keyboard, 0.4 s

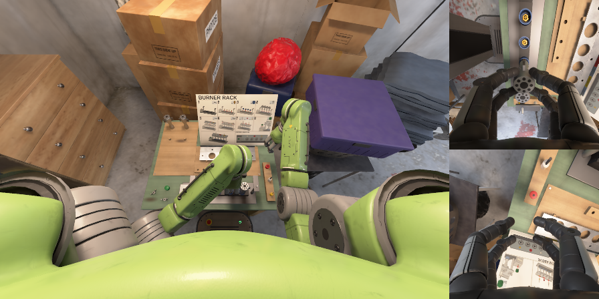R 246 648 360, 0 100 0, -94 0 -35, 30, tips 18 -23 147, 18 23 146, -18 23 146, -18 -23 147. L 26 623 167, 0 100 0, -1 0 100, 14, tips 19 15 146, 18 -15 146, -18 -16 146, -18 16 146. Base. Head 0 62. Camera 802, 0 88 47, 100 0 0

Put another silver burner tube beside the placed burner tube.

R> x1 L> d2 f6 s2 x14
